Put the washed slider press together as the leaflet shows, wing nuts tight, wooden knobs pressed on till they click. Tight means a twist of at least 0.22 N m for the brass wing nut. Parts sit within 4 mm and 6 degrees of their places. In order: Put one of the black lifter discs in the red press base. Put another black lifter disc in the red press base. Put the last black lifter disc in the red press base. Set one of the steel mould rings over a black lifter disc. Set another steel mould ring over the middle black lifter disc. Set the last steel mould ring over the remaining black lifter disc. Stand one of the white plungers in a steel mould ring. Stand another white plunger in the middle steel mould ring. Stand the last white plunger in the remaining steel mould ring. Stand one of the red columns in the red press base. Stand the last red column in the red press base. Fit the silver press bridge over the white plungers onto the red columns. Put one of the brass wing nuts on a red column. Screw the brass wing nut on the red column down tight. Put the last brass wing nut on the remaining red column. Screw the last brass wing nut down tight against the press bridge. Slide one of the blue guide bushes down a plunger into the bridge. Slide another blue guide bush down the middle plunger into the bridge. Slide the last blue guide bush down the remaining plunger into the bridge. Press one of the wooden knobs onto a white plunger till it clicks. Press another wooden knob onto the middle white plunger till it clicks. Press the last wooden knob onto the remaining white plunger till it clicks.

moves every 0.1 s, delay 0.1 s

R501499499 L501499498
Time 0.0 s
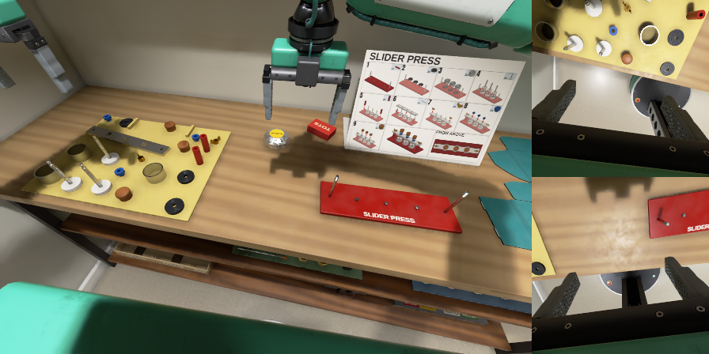C549 R519565340500600499599500486110e604522309 L397552346500600500599500486110e356509263 E508549

L503499496
L506499493
L512499486
L519498478
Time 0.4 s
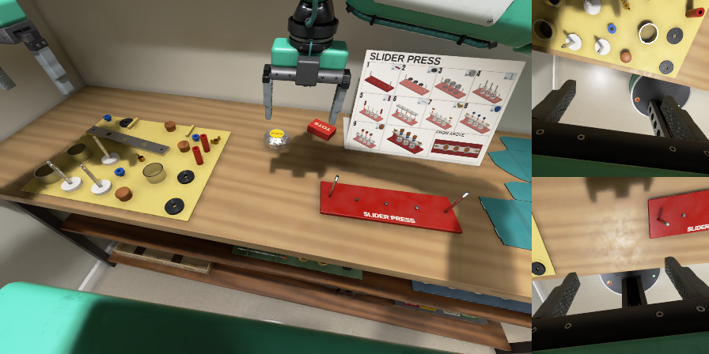C549 R519565340500600499599499486110e604522309 L399552344500600500599500486110e356509262 E508549

L525498471
L529499467
L532499464
L532499463
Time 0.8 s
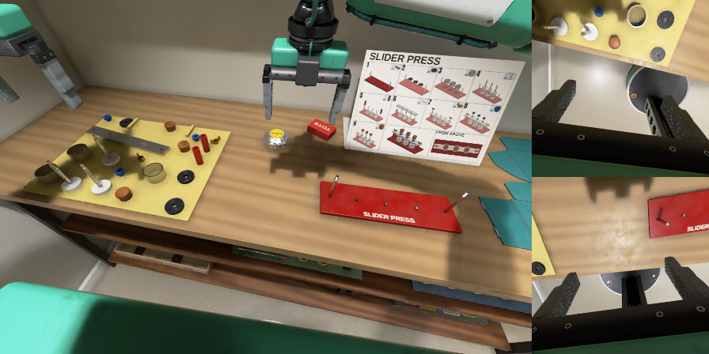C549 R519565340500600499599499486110e604522309 L410552332500600500599500486110e355509258 E508549

L530499466
L526499470
L520499477
L514499485
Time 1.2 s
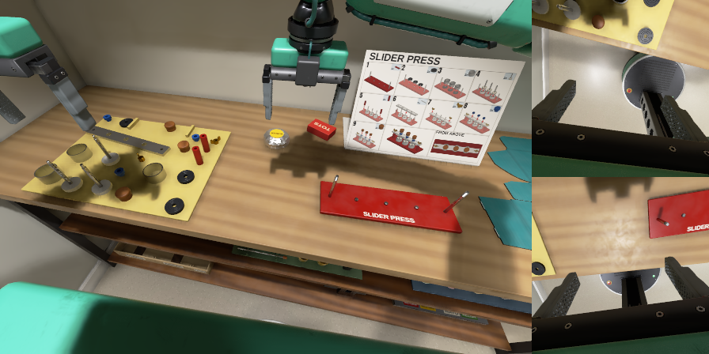C549 R519565340500600499599499486110e604522309 L422552318500600500599500486110e355507253 E508549

L508499492
hold
hold
hold
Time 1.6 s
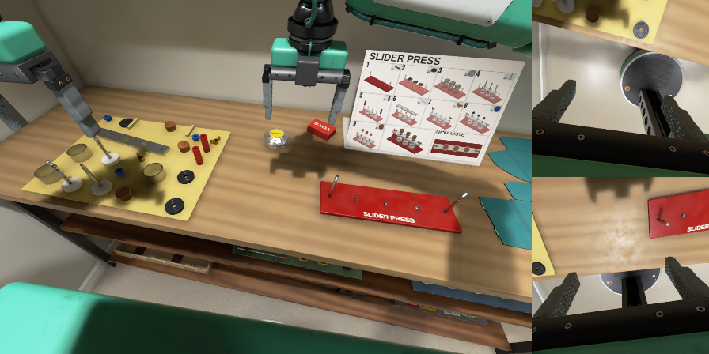C549 R519565341500600499599499486110e604522309 L424553316500600500599500486110e356505252 E508549

hold
L501498498
L502498497
hold
hold
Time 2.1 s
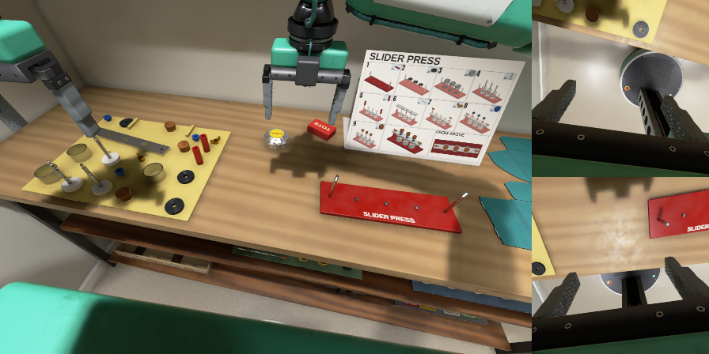C549 R519565340500600499599499486110e604522309 L424552315500600500599500486110e356505252 E508549

hold
B501503505
B503511518
L499499499 B504521535
L495500500500500500500 B506530549
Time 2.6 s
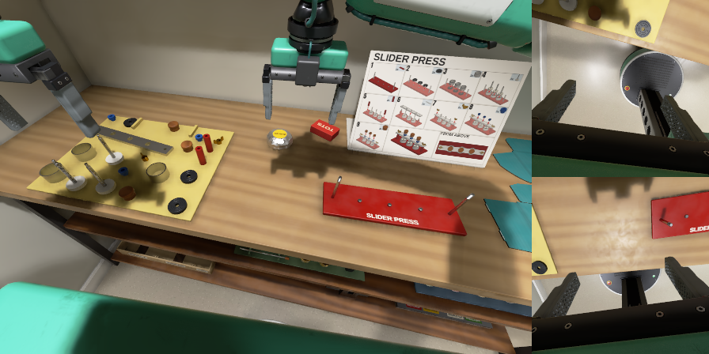C549 R518565341500600499599500486110e602523310 L424552315500600500599500486110e354505252 E508549

B507536558
B507537561
B507534557
B506527546
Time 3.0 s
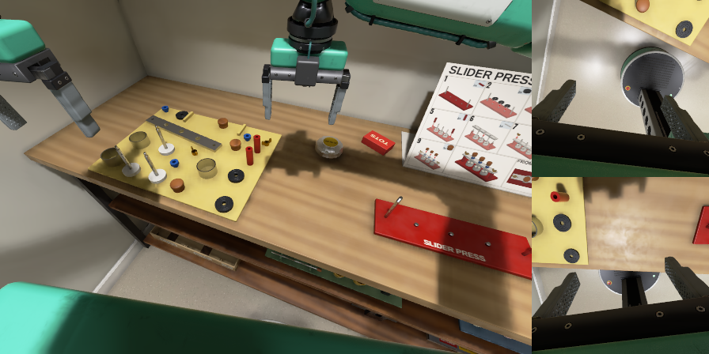C549 R519566340501600499599499486110e605522309 L424552315500600500599500486110e357505251 E508549

B504518530
B502508515
B503507514
B508514527
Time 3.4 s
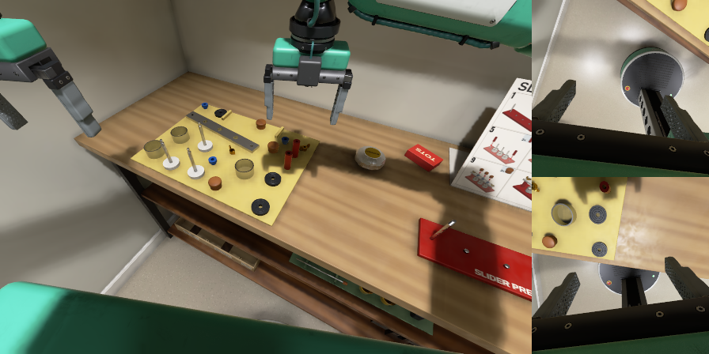C549 R520565340501600499599499486110e606522309 L425552315500600500599500486110e358504252 E508549

R496500500 B513524543
B516531555
B517534561
B516533560
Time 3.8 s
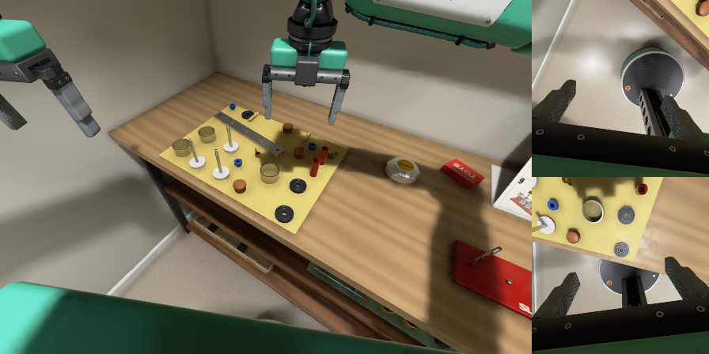C549 R518566341500600499599500486110e603523310 L424552315500600500599500486110e355505252 E508549

B514529552
L505497495 B511521539
B506511523
hold
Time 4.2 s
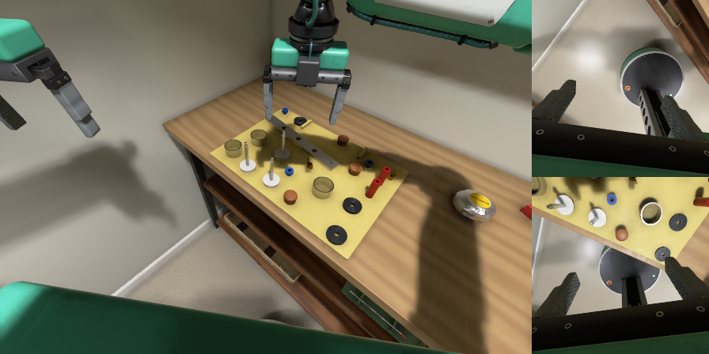C549 R519565340501600499599499486110e606522309 L425552315500600500599500486110e358505251 E508549

hold
hold
hold
hold
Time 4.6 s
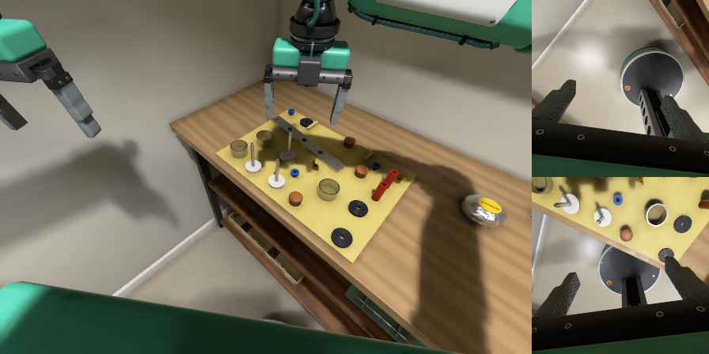C549 R519565340500600499599500486110e604523309 L425552315500600500599500486110e356504252 E508549

R500499499 E492499
E469495
E436489
E404484
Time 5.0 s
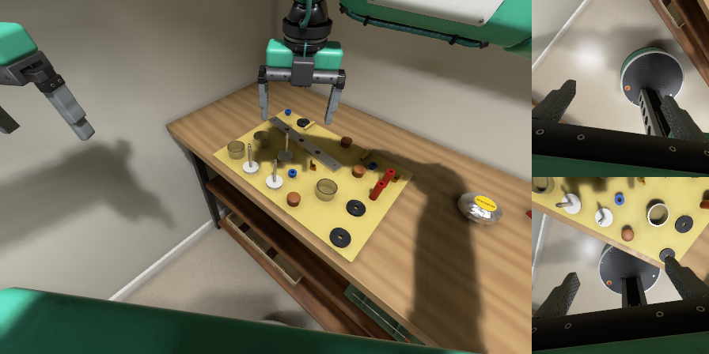C549 R515565341501600499599499490110e602523313 L421552312500600500599500490110e356505246 E506549

L501499499 E383480
E377479
E389481
E416486
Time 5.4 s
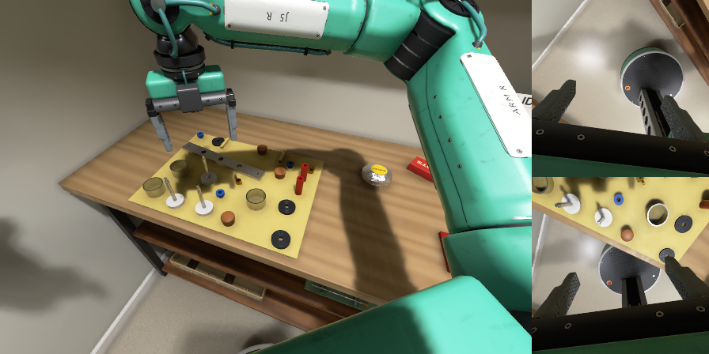C544 R464567335501600499594499535110e554524348 L393554268500600500594500535110e363506180 E480544

hold
hold
hold
hold
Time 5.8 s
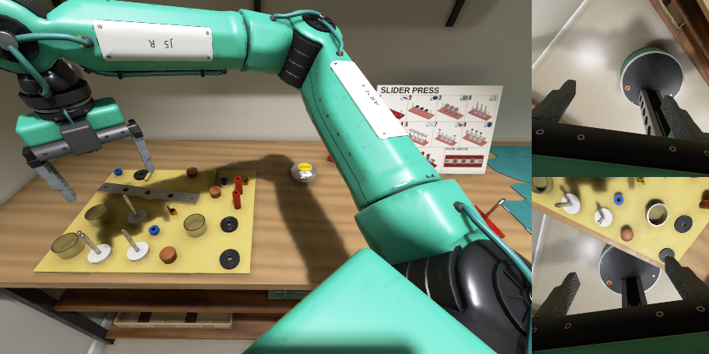C541 R436568319501600500580499560110e518525358 L387555235500600500580500560110e383507142 E463542

hold
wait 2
R506504500500500501500
R511511500500500501495
R520520501500501501500
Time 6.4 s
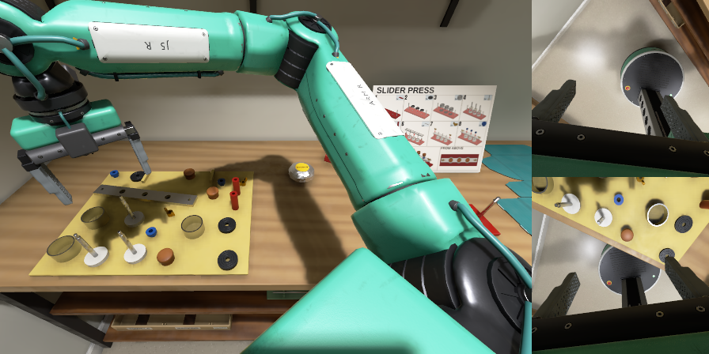C541 R436569319501600500580500561110e519526358 L387555234500600500580500560110e384507142 E463542

R529528501500503501490
R535534501500505500500
R538537500500507500486
R540538500500509500500e532516510
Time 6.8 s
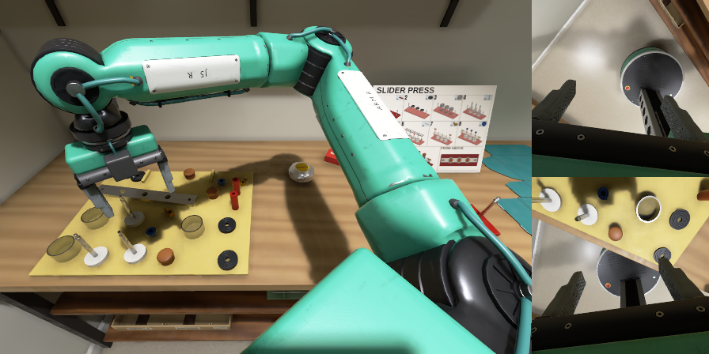C541 R447581319500600500582500557095e528532363 L387555234500600500580500560110e384507141 E463542

R540537500500510500489e534515509
R540537500500512500500e534518508
R539537500499513500500e533520506
R536536501499514500500e531519504
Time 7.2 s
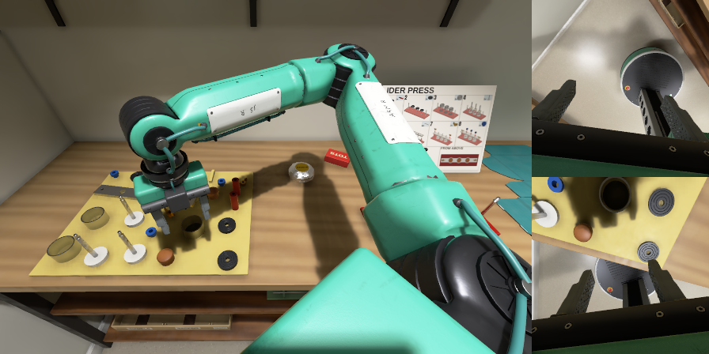C541 R464598319499600500590500543069e543539367 L387555234500600500580500560110e383507141 E463542

R531535501500513499500
R523530500500510499500
R514524499500507500500
R507516499
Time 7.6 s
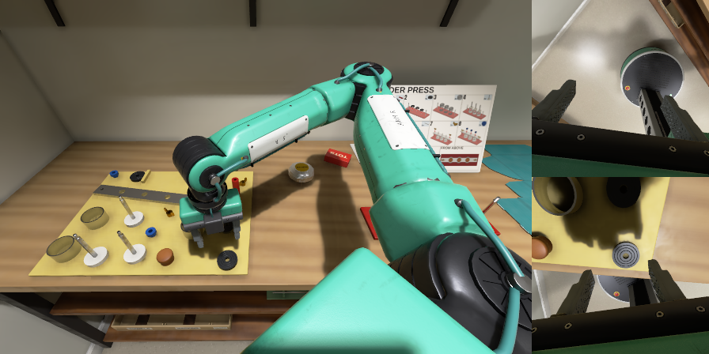C541 R477613319500600500597500526069e554547369 L386555234500600500580500560110e383507141 E463542

R503509499500501500500
R501503500
R501500500
hold
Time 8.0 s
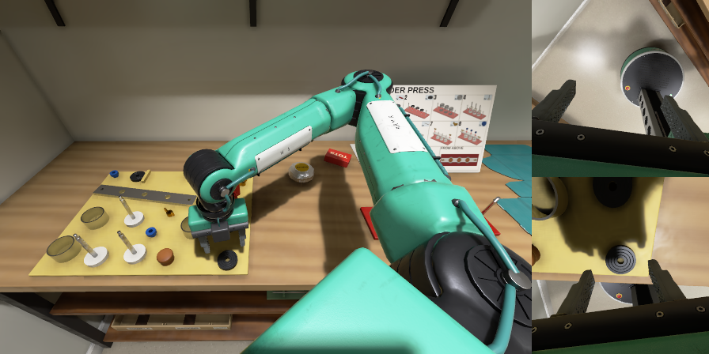C541 R478618319500600500597500522069e555551369 L387555234500600500580500560110e383507142 E463542

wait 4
R502499499
hold
hold
hold
R501504498
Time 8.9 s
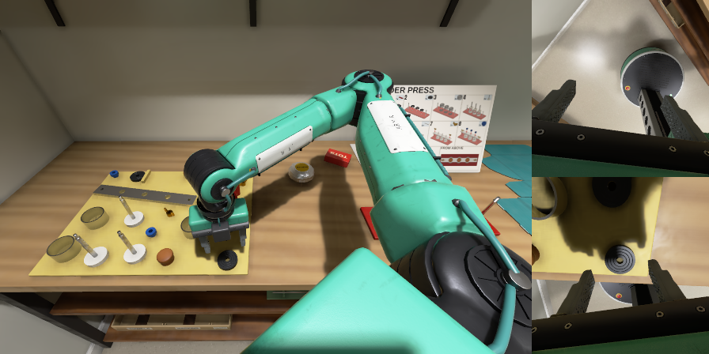C541 R479618319500600500597500523069e555550369 L387555234500600500580500560110e383507142 E463542

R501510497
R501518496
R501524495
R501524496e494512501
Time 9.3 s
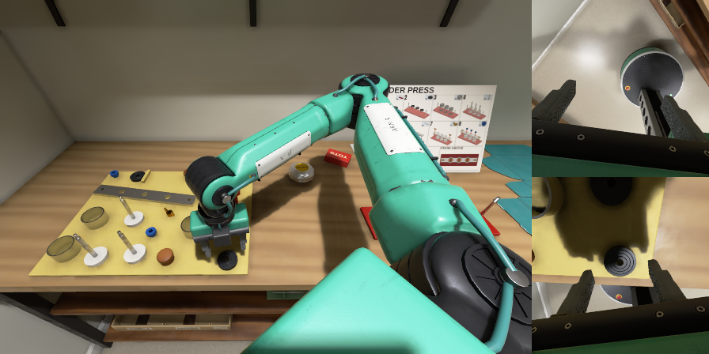C541 R479623318500600500597500523069e554553369 L387555234500600500580500560110e383507142 E463542

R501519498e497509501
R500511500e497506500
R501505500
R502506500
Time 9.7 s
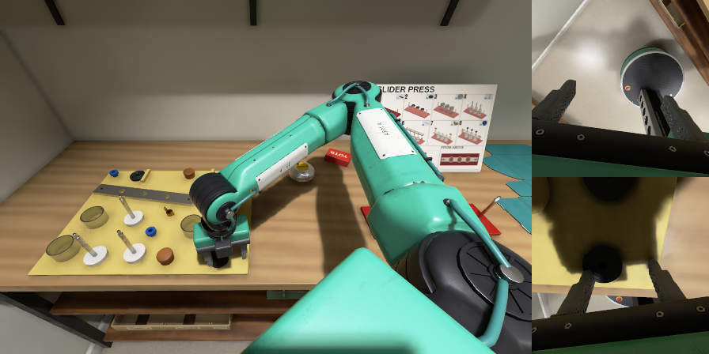C541 R479630317499600500597501523069e553557370 L387554234500600500580500560110e383507142 E463542

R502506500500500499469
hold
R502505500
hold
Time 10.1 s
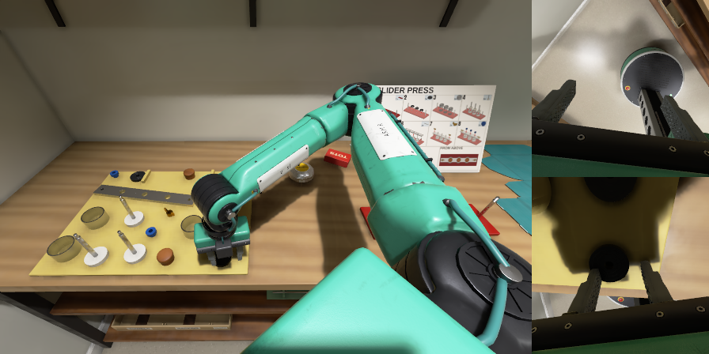C541 R478631318498600500597502523041e553557370 L386555235500600500580500560110e383507142 E463542

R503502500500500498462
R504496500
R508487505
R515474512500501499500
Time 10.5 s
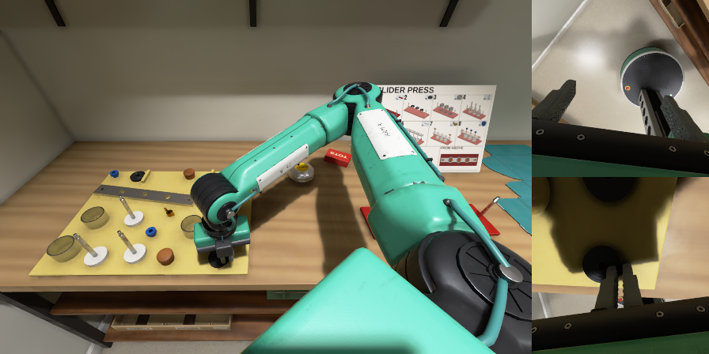C541 R479630318499600500597501523000e553557370 L386555234500600500580500560110e383507142 E463542

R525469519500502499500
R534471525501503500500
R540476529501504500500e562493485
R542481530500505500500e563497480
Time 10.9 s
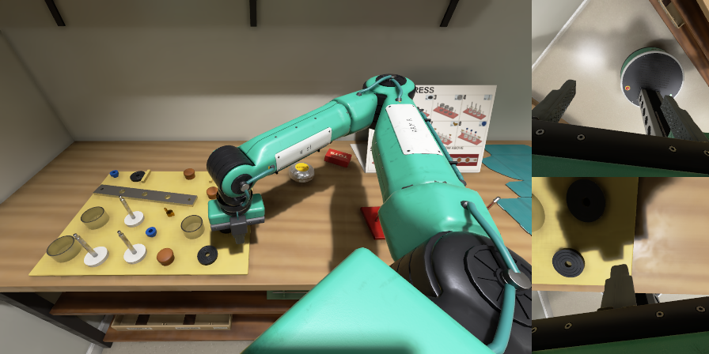C541 R489618326500600500598500520000e571552367 L387555234500600500580500560110e383507142 E463542

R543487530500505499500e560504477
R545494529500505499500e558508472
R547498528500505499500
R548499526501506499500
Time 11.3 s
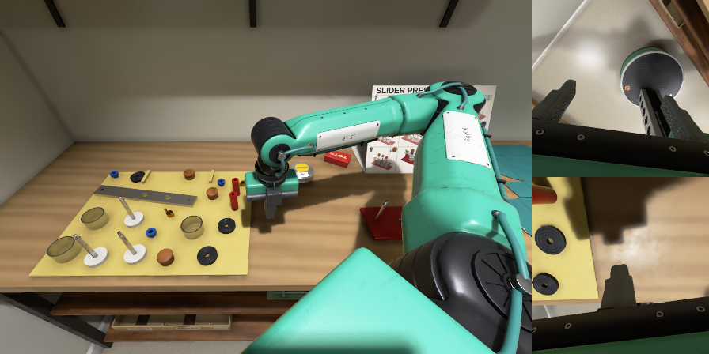C541 R507613338500600499599501513000e598553356 L386555234500600500580500560110e383507142 E463542

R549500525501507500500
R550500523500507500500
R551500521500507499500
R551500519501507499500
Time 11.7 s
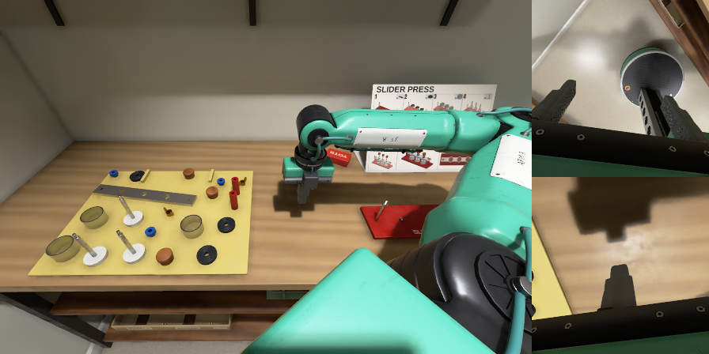C541 R528612349499600499600501503000e621560339 L386554234500600500580500560110e383507142 E463542

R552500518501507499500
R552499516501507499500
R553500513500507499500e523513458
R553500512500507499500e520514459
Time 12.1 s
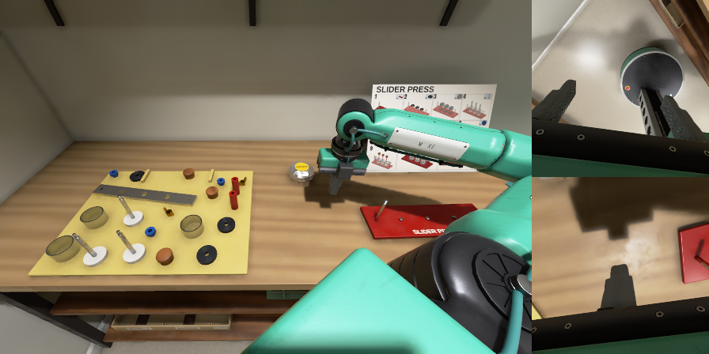C541 R551612357499600500600501492000e635565319 L386554235500600500580500560110e383507142 E463542

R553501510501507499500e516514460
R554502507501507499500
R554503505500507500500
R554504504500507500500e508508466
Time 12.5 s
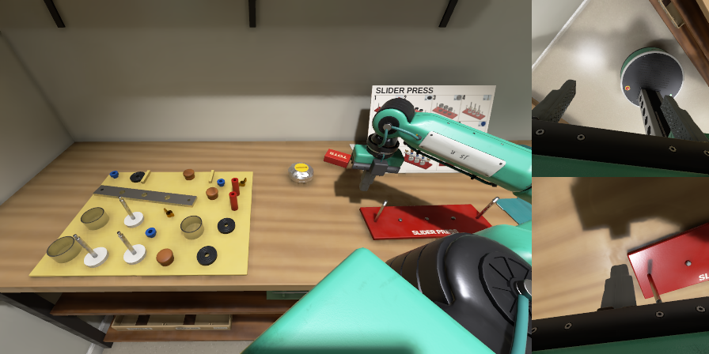C541 R574614362500600500598500482000e643572301 L386555235500600500580500561110e382507142 E463542

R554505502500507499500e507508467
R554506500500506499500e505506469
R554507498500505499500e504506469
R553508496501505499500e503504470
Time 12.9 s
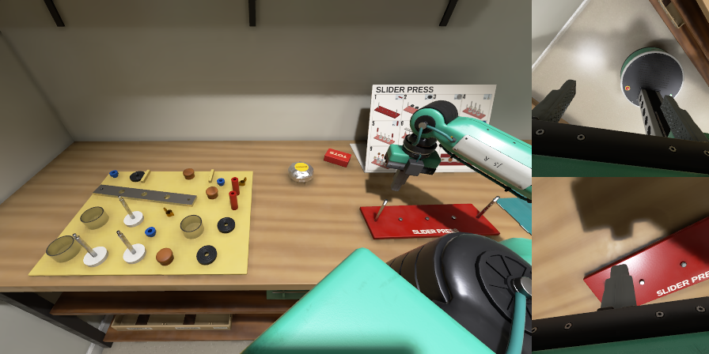C541 R598616363499600499596501472000e646575286 L386555235500600500580500560110e383507142 E463542

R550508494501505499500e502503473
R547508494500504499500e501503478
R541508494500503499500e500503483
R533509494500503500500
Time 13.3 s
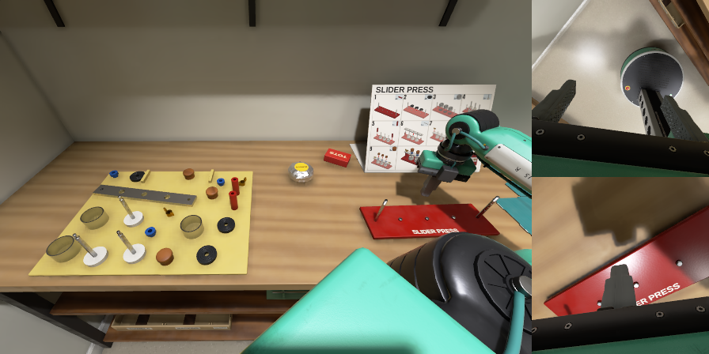C541 R620620361500600500594500466000e647577274 L386555235500600500580500560110e382507142 E463542

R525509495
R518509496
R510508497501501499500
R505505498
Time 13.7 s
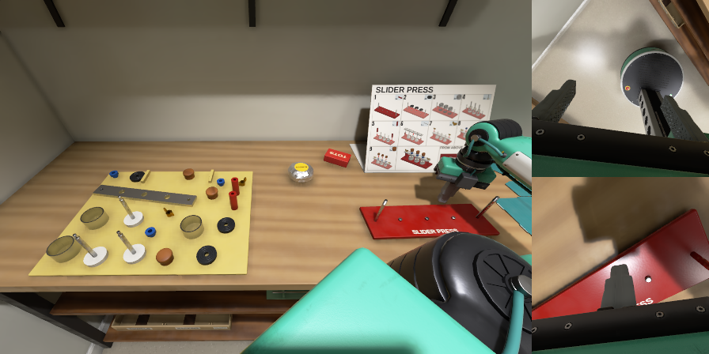C541 R632625359499600499593501463000e647577269 L386555235500600500580500560110e382507142 E463542

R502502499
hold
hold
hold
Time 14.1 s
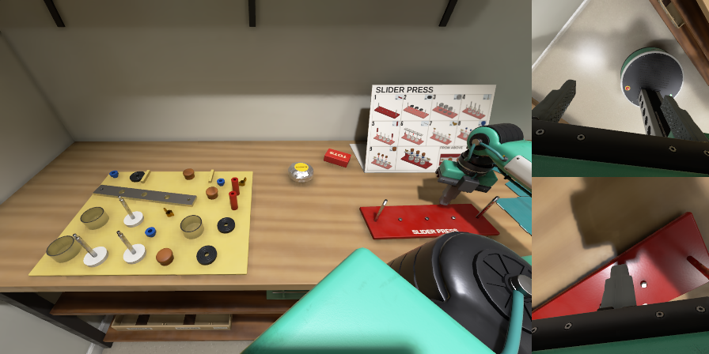C541 R633626359500600500593500462000e647578268 L386555235500600500580500560110e382507142 E463542

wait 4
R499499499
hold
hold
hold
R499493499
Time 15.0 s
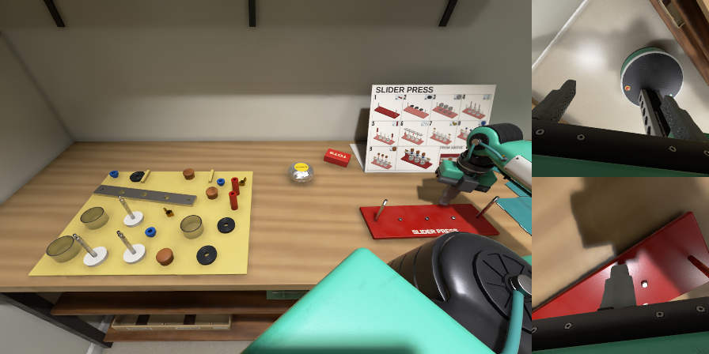C541 R633626359500600500593500462000e647578268 L386555235500600500580500560110e382507142 E463542

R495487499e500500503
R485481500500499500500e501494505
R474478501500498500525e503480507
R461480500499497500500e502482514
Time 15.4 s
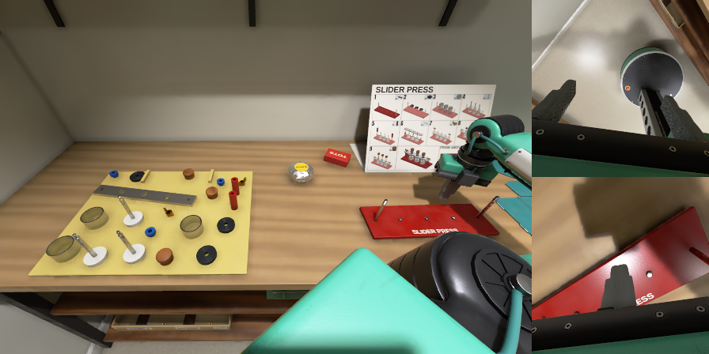C541 R628620359500600500593500463000e647576269 L386554235500600500580500560110e382507142 E463542

R452485500499496500540e500494519
R448487501500496500540
R448489500500495501528
R448490499500494501500e498497527
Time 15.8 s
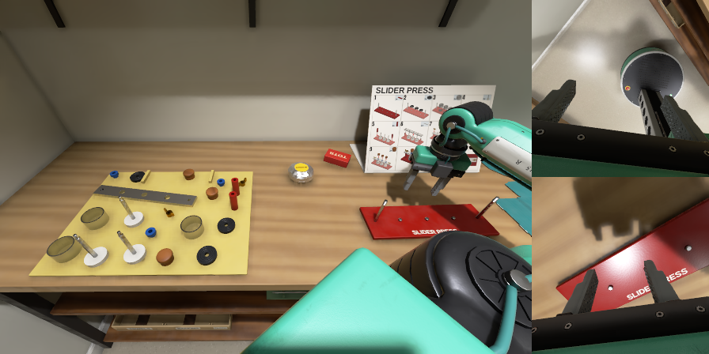C541 R608614360501600500595499469068e647571276 L386555235500600500580500560110e382507142 E463542

R448491498500494501500e497499529
R448491498500494501500e494498534
R447492498500494500500e494495536
R447494497500494500500e491494540
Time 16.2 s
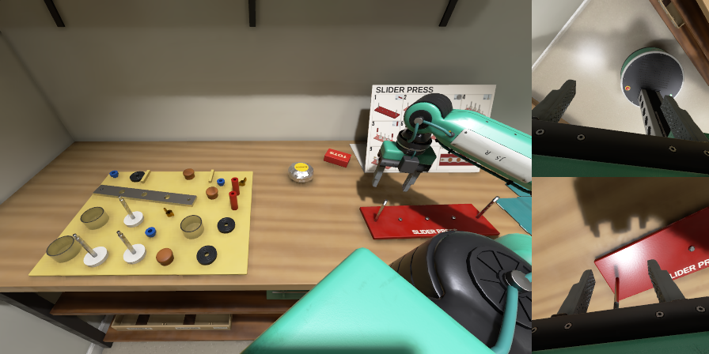C541 R585610360500600500597500478068e646570290 L386555235500600500580500560110e383507142 E463542

R448495495500493501500
R448495495500493501500
R448496494500493501500
R447498494500493501500
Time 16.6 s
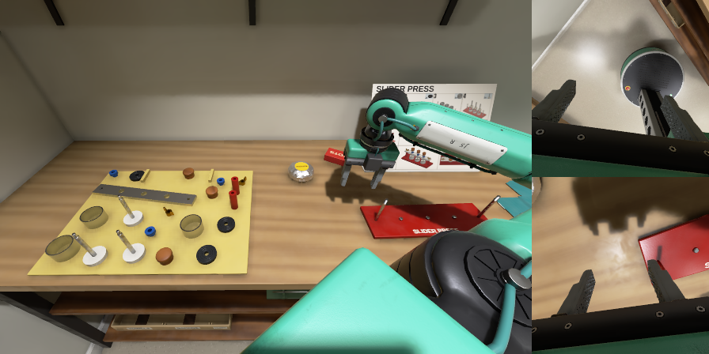C541 R562607358500600500599500488068e640566308 L386554235500600500580500560110e383507142 E463542

R447499494500493501500
R447500493500492500500
R448501492500493500500
R448502491500493501500e462490543
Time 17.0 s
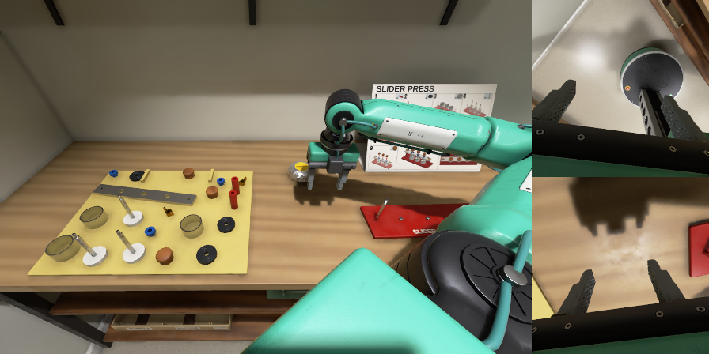C541 R538607356501600500600499499068e629562329 L386554235500600500580500560110e383507142 E463542

R449503491500493501500e458488541
R448504491500494501500e456488540
R449505490500494501500e452493537
R449506489500494501500e449495534
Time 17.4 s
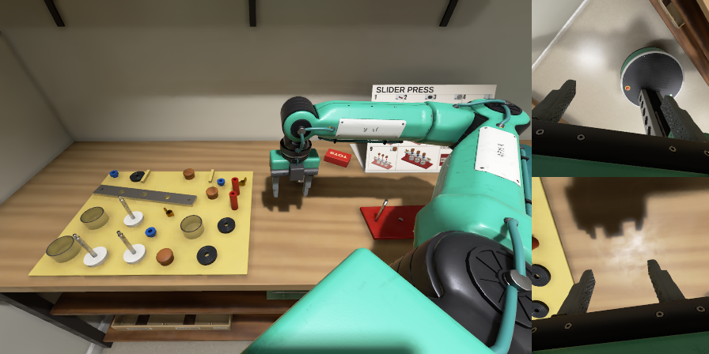C541 R516610352500600500600500509068e610558348 L386555235500600500580500560110e383507142 E463542

R449507489500494500500
R450508488500495500500
R451509488500495501500
R454510488500496501500
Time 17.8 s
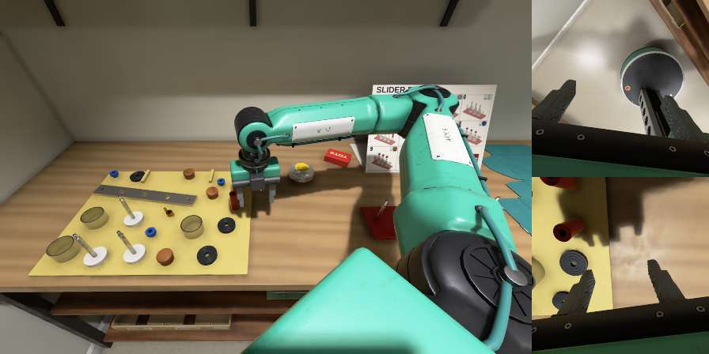C541 R493614348501600500599499517068e587556362 L386555234500600500580500560110e383507142 E463542

R459510489500497501500e453501513
R469511491500498501500e464500508
R479511494500498501500e476505505
R489509496e487506503
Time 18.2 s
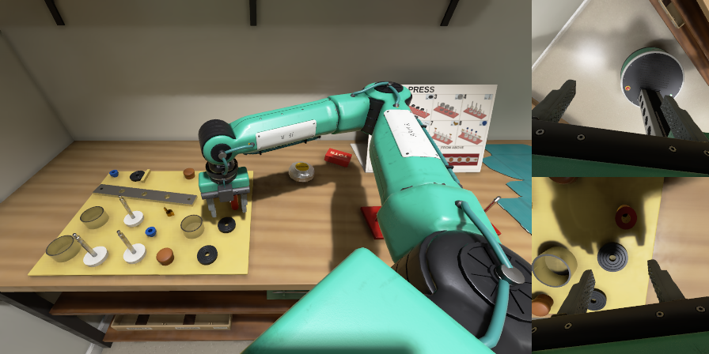C541 R477618344501600500598499521068e567556368 L387554234500600500580500560110e384507141 E463542

R495506499
hold
hold
hold
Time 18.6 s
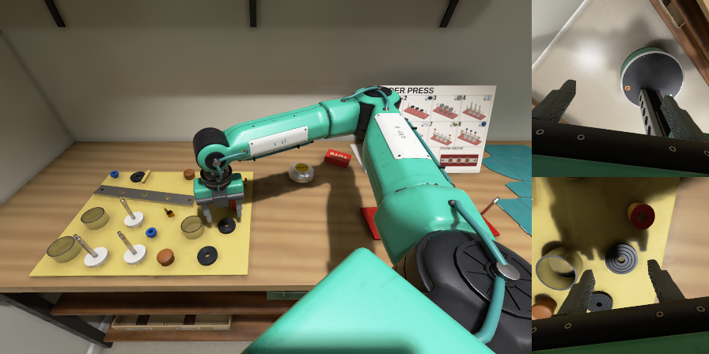C541 R474622343500600499598500522068e563559369 L387555234500600500580500560110e383508141 E463542

R501499499
hold
R502499499
hold
R502499499
hold
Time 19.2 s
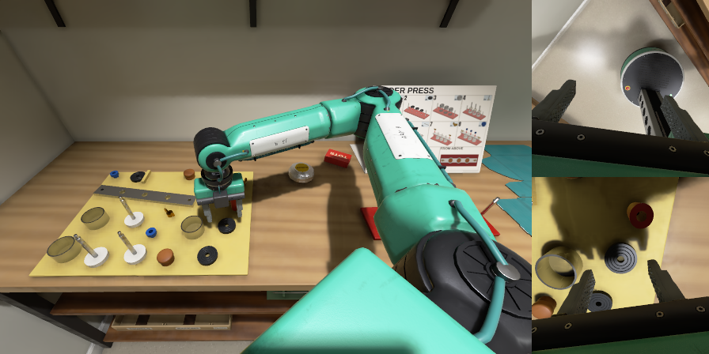C541 R475622343500600500598500522068e563559369 L387555234500600500580500560110e383508141 E463542

hold
R501503500
R501508500
R501515500
R501519499
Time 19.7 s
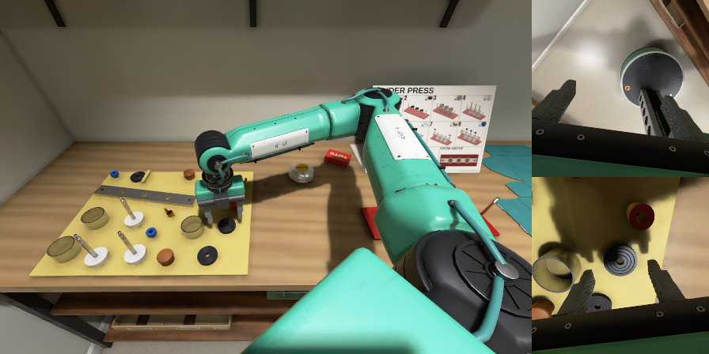C541 R475624343500600500598500522068e563560369 L387555234500600500580500560110e383508141 E463542

R501518499
R501514499
R501508500
R501503500
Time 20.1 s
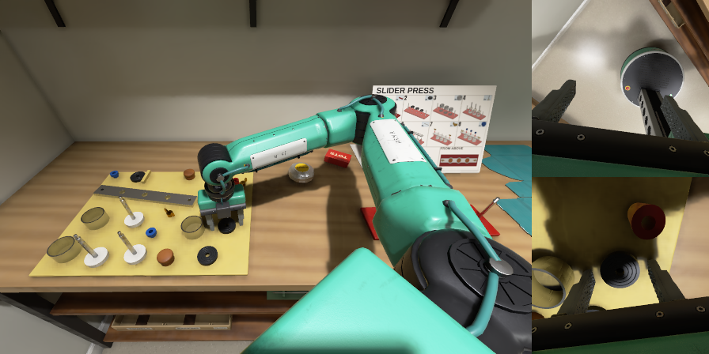C541 R475632343500600499598500522068e563563369 L387555234500600500580500560110e383508141 E463542

R501501499
hold
hold
R500499500500500500470
hold
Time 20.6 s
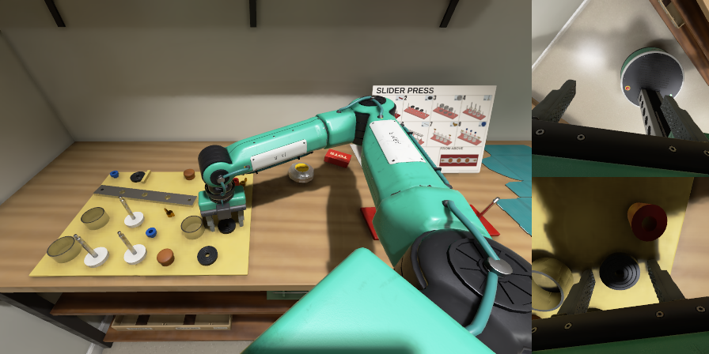C541 R475633343500600500598500522068e563564369 L387555234500600500580500560110e383508141 E463542

R501500500
hold
hold
hold
R502493500
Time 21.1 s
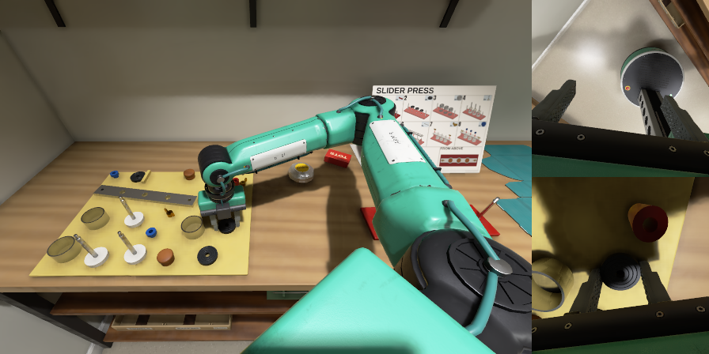C541 R475633343500600499598500522048e563564369 L387555234500600500580500560110e383508141 E463542

R505485501
R514476504500501500500
R526471509501502500500
R538471513500503500500e541486489
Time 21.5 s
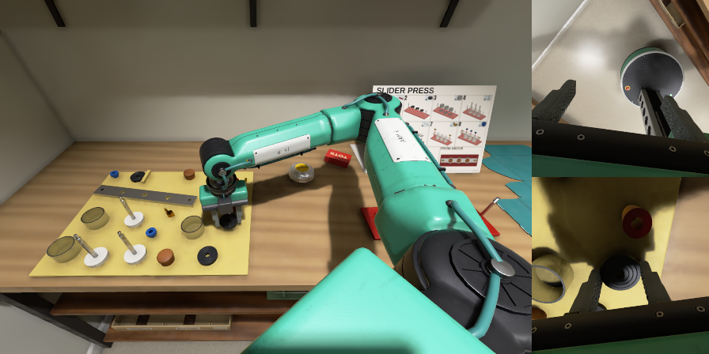C541 R478627344500600500598500521048e566561368 L387555234500600500580500560110e383508141 E463542

R546473515500503500500e550488485 Le500500502
R550478515500504500500e555494480
R552484516500505500500
R553492514500506499500
